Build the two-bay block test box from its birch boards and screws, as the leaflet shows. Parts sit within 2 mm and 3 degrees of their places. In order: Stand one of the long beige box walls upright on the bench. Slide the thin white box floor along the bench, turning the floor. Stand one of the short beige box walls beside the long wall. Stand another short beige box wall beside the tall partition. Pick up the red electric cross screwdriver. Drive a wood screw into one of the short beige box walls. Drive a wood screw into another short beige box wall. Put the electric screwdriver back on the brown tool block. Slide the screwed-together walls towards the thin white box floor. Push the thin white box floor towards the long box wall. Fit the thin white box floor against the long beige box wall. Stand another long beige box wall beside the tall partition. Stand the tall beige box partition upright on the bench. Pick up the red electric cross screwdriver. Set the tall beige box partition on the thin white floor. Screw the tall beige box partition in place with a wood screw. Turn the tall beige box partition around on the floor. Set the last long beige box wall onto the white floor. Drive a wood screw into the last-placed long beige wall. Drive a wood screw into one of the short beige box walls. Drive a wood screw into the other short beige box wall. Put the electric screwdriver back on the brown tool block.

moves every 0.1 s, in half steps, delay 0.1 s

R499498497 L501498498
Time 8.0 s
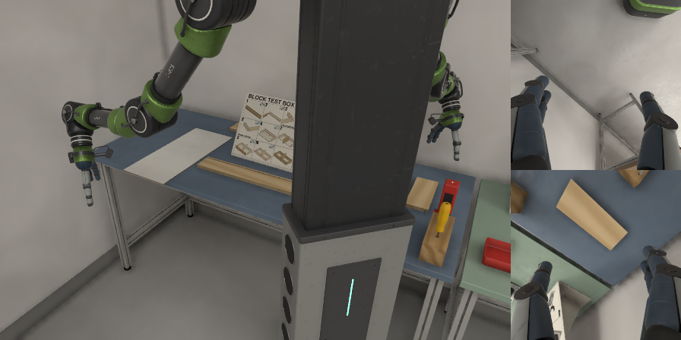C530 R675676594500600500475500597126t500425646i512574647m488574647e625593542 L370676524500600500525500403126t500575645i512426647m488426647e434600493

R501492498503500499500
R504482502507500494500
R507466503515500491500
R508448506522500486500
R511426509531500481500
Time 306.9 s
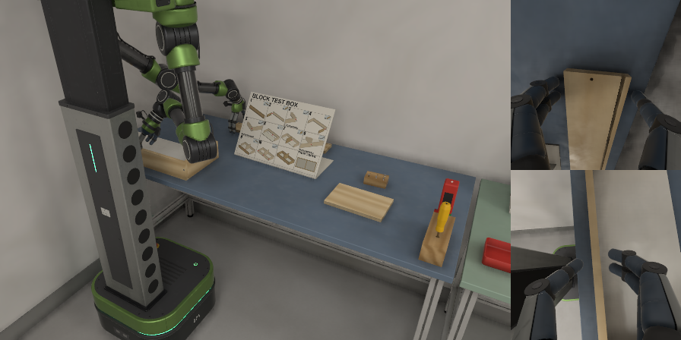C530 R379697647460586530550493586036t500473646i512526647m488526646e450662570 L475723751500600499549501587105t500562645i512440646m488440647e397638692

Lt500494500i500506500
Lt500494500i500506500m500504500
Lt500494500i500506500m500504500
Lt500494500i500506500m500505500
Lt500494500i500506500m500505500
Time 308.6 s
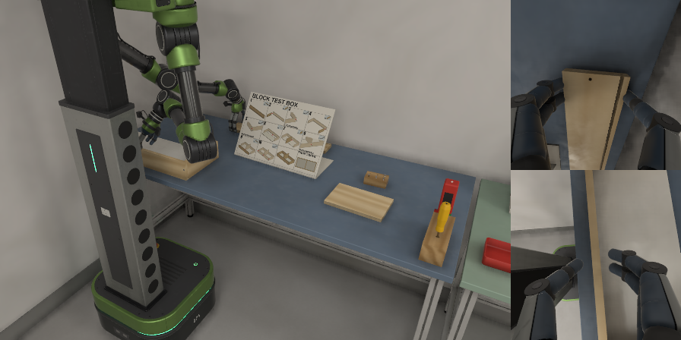C530 R379697647460586530550493586036t500473646i512526647m488526646e450662570 L474723751500600499549501587078t500546645i512451646m488451646e396640692

L451498526
L441498533
L433498536
L430498539
L430498539
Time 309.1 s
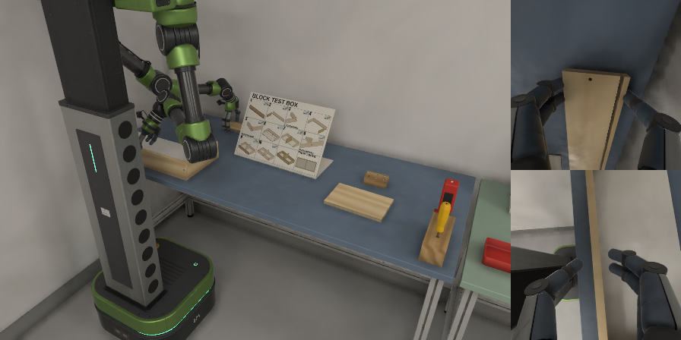C530 R379697646460586530550493586036t500473646i512526647m488526646e450662570 L463723757500600499549501587078t500546645i512451646m488451646e386647692

L431498537
L430498539
L430498539
L432498539
L433498538
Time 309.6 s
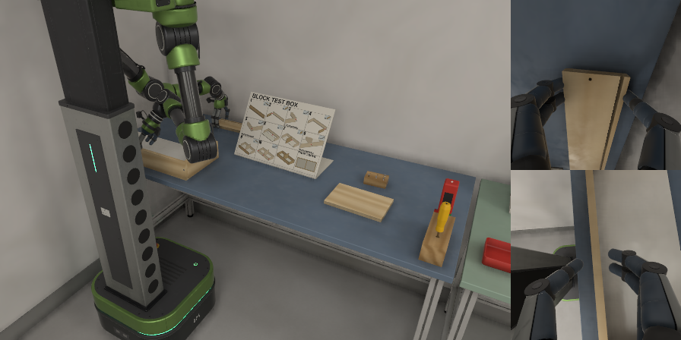C530 R379697646460586530550493586036t500473646i512526647m488526646e450662570 L448723766500600499550501587078t500546645i512451646m488451646e377652693

L433498538
L434498534
L440498532
L451498526
L462498520t500465492i500530497m500529497
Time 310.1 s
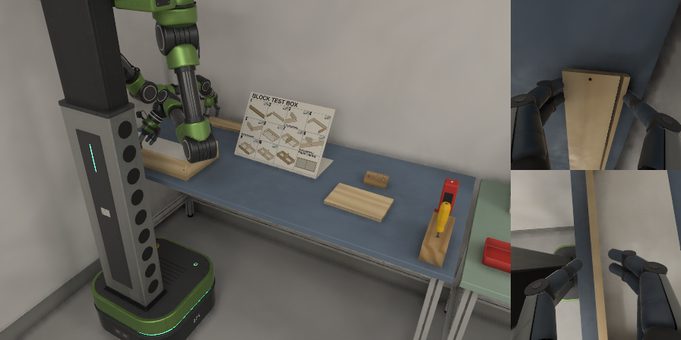C530 R379697647460586530550493586036t500473646i512526647m488526646e450662570 L435723774500600499549501587078t500546645i512451646m488451646e370655694

L477498512t500488499i500510500m500510500
Lt500501500i500499500m500499500
Lt500502500i500498500m500498500
Lt500503500i500497500m500497500
Lt500503500i500496500m500496500
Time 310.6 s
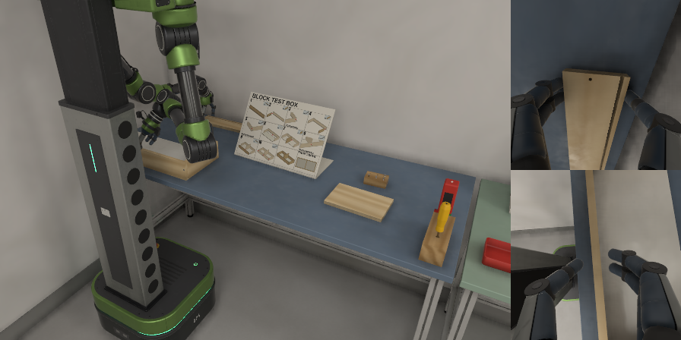C530 R379697647460586530550493586036t500473646i512526647m488526646e450662570 L431723776500600499549501587084t500549645i512448646m488448646e369655694

Lt500514500i500489500m500489500
Lt500512500i500492500m500492500
Lt500508500
hold
L499496497
L499484497
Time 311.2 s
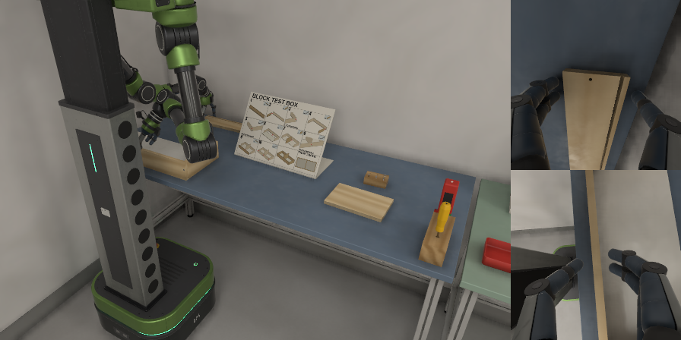C530 R379697647460586530550493586036t500473646i512526647m488526646e450662570 L431723776500600499550501587105t500562645i512439646m488439647e369655694

L498470499
L500460500
L500456500
L499454497
L499456497
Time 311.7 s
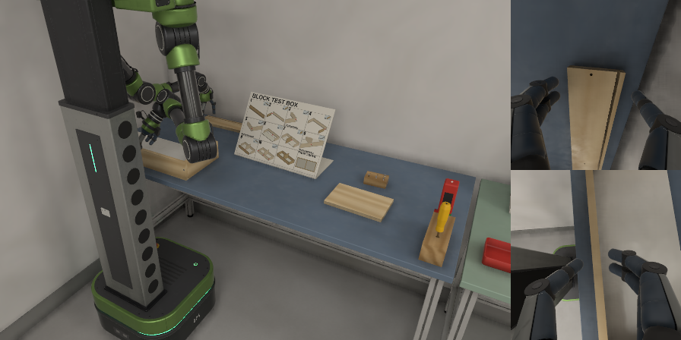C530 R379697647460586530550493586036t500473646i512526647m488526646e450662570 L431717776500600499550500587105t500562645i512439646m488439647e368656693

L498470499
hold
hold
hold
hold
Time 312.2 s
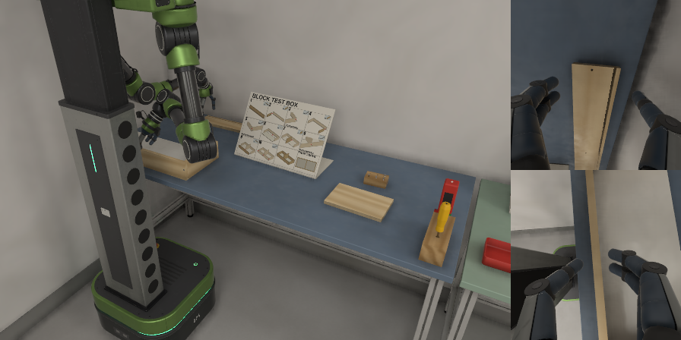C530 R379697647460586530550493586036t500473646i512526647m488526646e450662570 L431712776500600499550501587105t500562645i512439646m488439647e368656693

R506486505508496501500t500492500i500508500m500508500 L491488485505498498500t500490500i500509500m500509500
R515472516518494504500t500488500i500512500m500512500 L484478473511496496500t500487500i500513500m500512500
R527458528530488507500 L473464453516494494500t500487500i500513500m500512500
R537450539541484507500 L462452439521492492500t500487500i500513500m500512500
R548450550550478507500 L451440423526488490500t500487500i500513500m500512500
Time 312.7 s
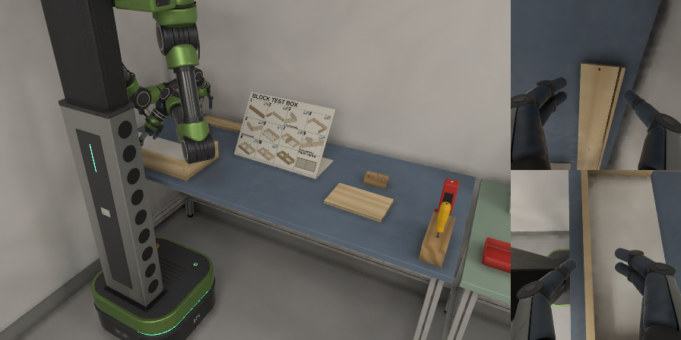C530 R383691651455580540545482587059t500462646i512537647m488537646e448661566 L427707770503600508547492588076t500547645i512454646m488453647e362661684

R553454559557476504500 L443432413531486490500t500487500i500512500m500512500
R557462563561474501500 L440426405534486489500t500488500i500512500m500512500
R558466566561472497500 L439424402534484489500t500498500i500506500m500507500
R560470567561470492500 L437424401534484489500t500489498i500508499m500508499
R561472569561470490500 L439424402534484489500t500497500i500503500m500503500
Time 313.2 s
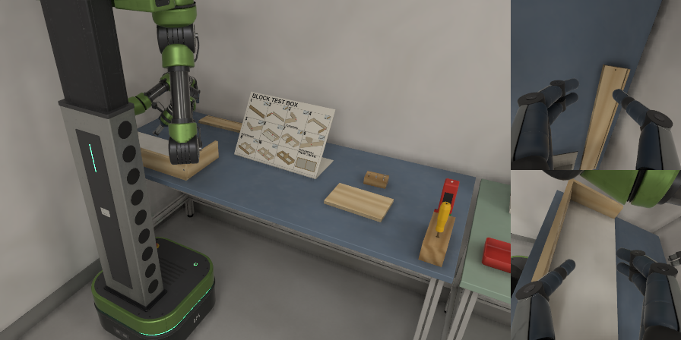C530 R395682665443557560528445579060t500461646i512538647m488538646e435661562 L415691750509594532535466587046t500532645i512469646m488468646e343669660

R564474573562466484500 L439424402534484487500t500491498i500507499m500507499
R567478576562464480500 L439424402534484487500t500478492i500519495m500519495
R571482580561462472500 L437426401534484489500t500497500i500503500m500503500
R572488583560460470500 L439428402534486489500t500508503i500495502m500495502
R572502587556458464500 L444432411534486489500i500490503m500491503
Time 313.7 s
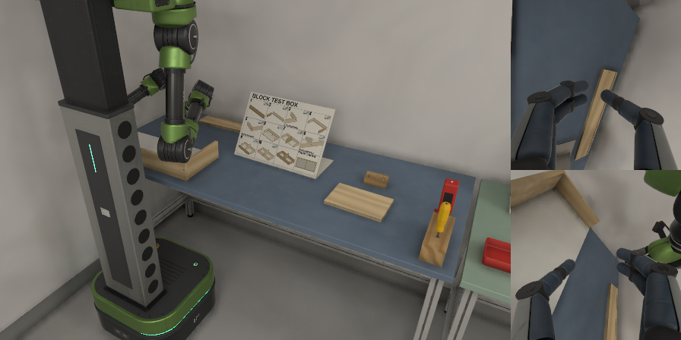C530 R410677682432537564499413550060t500461646i512538647m488538646e428666575 L402675730512582556521442579028t500522643i512477645m488477646e320667645

R572518589553456460500t500496500i500504500m500504500 L450438421531488490500
R569538590547454455500t500488500i500513500m500512500 L461448436526490492500
R567552589544454452500t500480500i500520500m500520500 L471460452519492493500
R565562590539452447500t500482500i500518500m500518500 L483476470511494496500
R565568589536450444500
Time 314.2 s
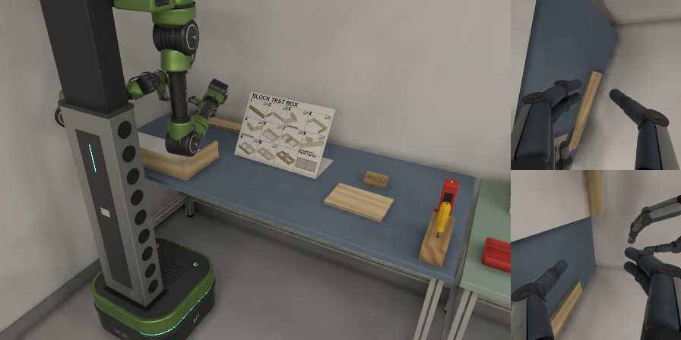C530 R425685702424539551459409509096t500443646i512556647m488556647e432669596 L394664717513570571512428569039t500529645i512472647m488472647e304662648

R569568586532450440500i500505499
R573566581528448438500
R579562577522448436500
R583558575518446436500
R587552570514446434500
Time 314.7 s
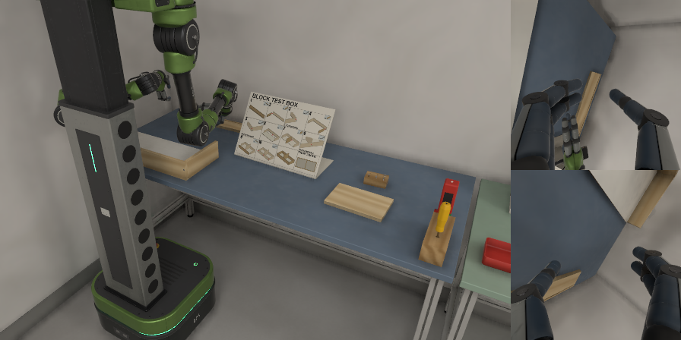C530 R441700719430564531429437469105t500439646i512560646m488560647e439667616 L394664716512569571512428569039t500529645i512472647m488472647e304662649

R591548565512446435500
R597540563508446433500
R602532561505446434500
R604522560502444433500
R608514557499446434500
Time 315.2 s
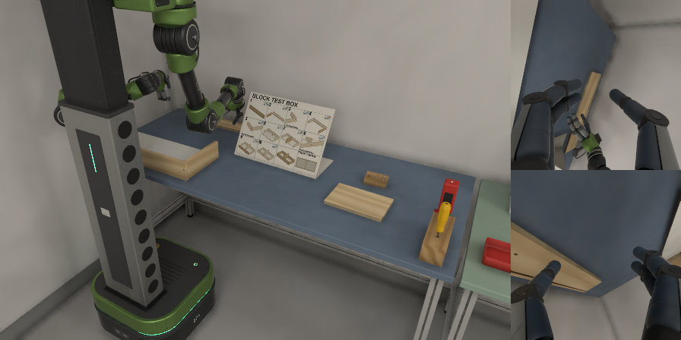C530 R464709733459590512428475436105t500439646i512560646m488560647e446662634 L394664716512569571512428569039t500529645i512472647m488472647e304662649

R603504553496448437500
R596498550496454441500
R579494540495462452500
R559492531497472463500
R532494517499482478500
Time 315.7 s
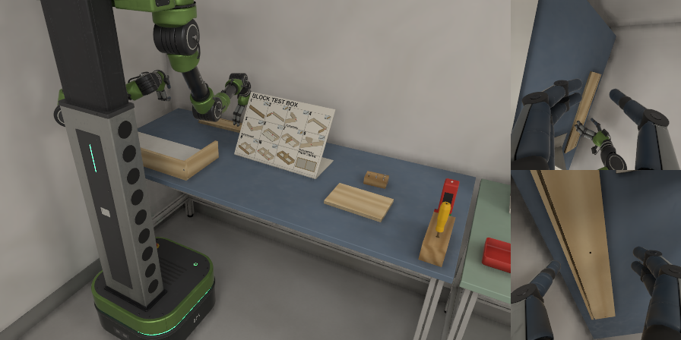C530 R485710743495600500447498415105t500439646i512560646m488560647e450656646 L394664717512570571512428569039t500529645i512472647m488472647e304662649

R513496506500492489500
R502498501
hold
hold
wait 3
L502500496
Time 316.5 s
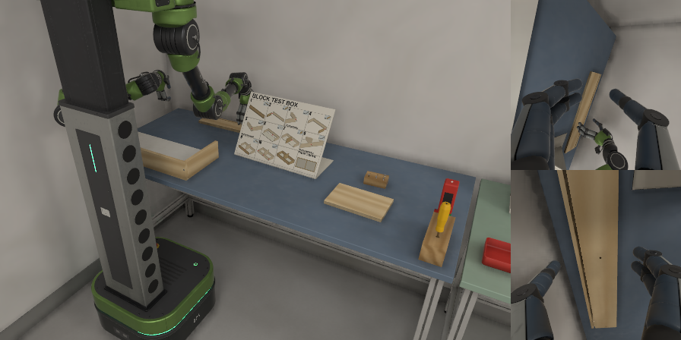C530 R486709744500600500450500413105t500439646i512560646m488560647e450655647 L393664716512570571512428569039t500529645i512472647m488472647e303662649

hold
hold
hold
R499508497
R500516496
R500530496
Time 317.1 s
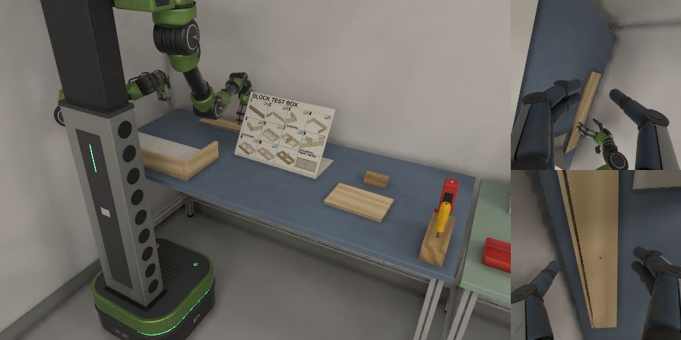C530 R486710744500600500450500413105t500439646i512560646m488560647e450655646 L394664716512569571512428569039t500529645i512472647m488472647e304662649

R500538496
R500544496
R500544496
R500540496
R499532497
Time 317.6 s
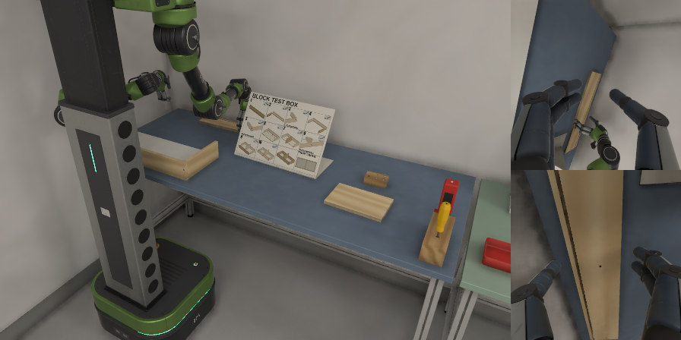C530 R486719743500600500450500413105t500439646i512560646m488560647e450655646 L394664716512570571512428569039t500529645i512472647m488472647e304662649

R499522497
R500514500
hold
R501502498
R499500497
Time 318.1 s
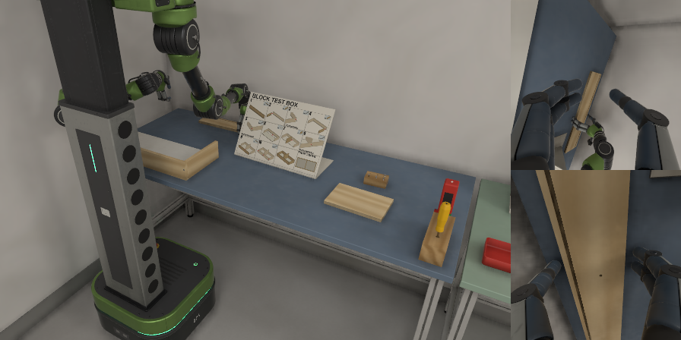C530 R486723743500600500450500413105t500439646i512560646m488560647e450655647 L394664716512570571512428569039t500529645i512472647m488472647e304662649

R499500497498500499500t500503500i500495500m500496500
Rt500504500i500494500m500495500
Rt500504500i500494500m500495500
Rt500504500i500494500m500495500
Rt500504500i500494500m500494500
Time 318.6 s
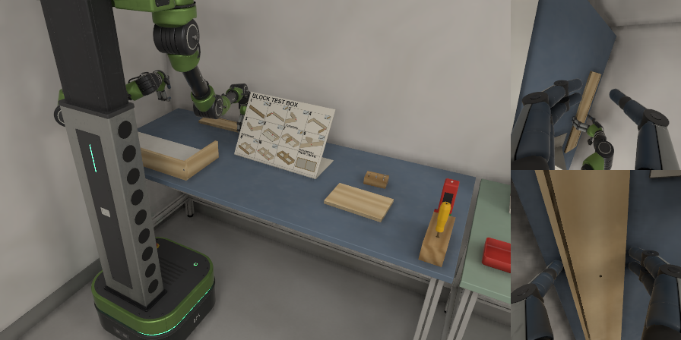C530 R486723743500600499450500413095t500443646i512554646m488555646e450655647 L394664716512570571512428569039t500529645i512472647m488472647e304662649

Rt500504500i500494500m500494500
Rt500504500i500494500m500494500
Rt500505500i500494500m500494500
Rt500505500i500494500m500494500
Rt500499500i500499500m500494500
